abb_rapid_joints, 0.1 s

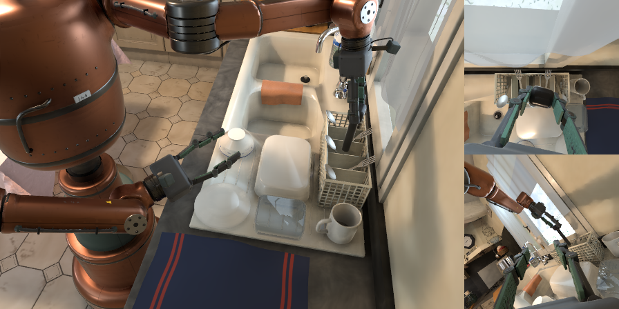R joints 78 20 -94 75 -124 -38 -132, 492 298 261, 3 98 18, 92 4 -38, 60. L joints 101 22 113 87 91 76 121, 588 655 279, 23 13 -97, 50 -87 1, 49. Torso joints 545. Camera 1014 -28 882, -57 38 -73, 56 83 0
T_ROB_R: MoveAbsJ [77.8,20.5,-93.8,74.7,-123.7,-38.0,-131.6], vmax, fine, tool0;
T_ROB_R: g_MoveTo 60.2;
T_ROB_L: MoveAbsJ [101.3,22.1,113.4,86.8,91.2,76.2,120.8], vmax, fine, tool0;
T_ROB_L: g_MoveTo 48.9;
Set_torso [544.8];

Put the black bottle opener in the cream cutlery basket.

T_ROB_R: MoveAbsJ [77.8,20.5,-93.8,74.7,-123.7,-38.1,-131.5], vmax, fine, tool0;
T_ROB_L: MoveAbsJ [98.2,20.9,116.4,87.8,94.7,73.2,119.3], vmax, fine, tool0;
T_ROB_L: g_MoveTo 39.8;
